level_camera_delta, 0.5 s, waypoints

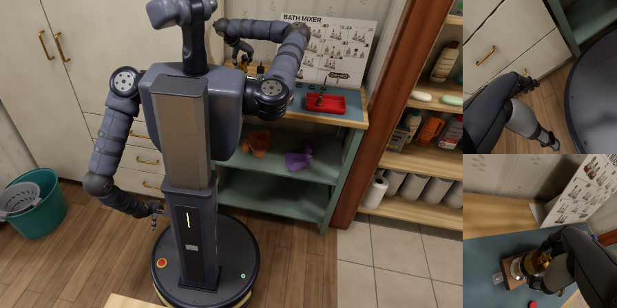R 59 698 1348, 0 100 0, 87 0 49, 29, tips 15 16 124, 15 77 125, 6 44 78, -10 40 63, -21 38 57. L -334 1264 901, 0 100 0, -16 0 -99, 96, tips 15 12 123, 21 -106 124, 4 -106 125, -13 -107 122, -28 -104 102. Base. Camera 1673, 1 68 73, 100 -1 0

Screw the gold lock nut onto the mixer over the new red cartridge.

R500500501500429500499t500501500i500500500m499501500r500500502l500500502 L500500500 B500500500
